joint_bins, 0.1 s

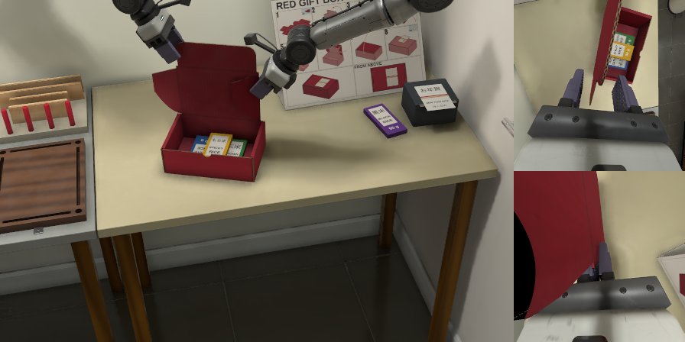R joints 28 43 -103 108 19 -25 4, 185 -82 174, 2 61 -79, 100 -3 0, 5. L joints 46 51 -115 128 23 -38 8, 197 126 272, -1 -51 -86, -100 2 0, 48. Torso joints 711. Base. Camera -1354 -324 1216, 76 13 -64, 14 -99 -3

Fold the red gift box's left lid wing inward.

128 128 128 127 128 129 128 0 131 137 124 128 126 131 132 130 129 128 128 128
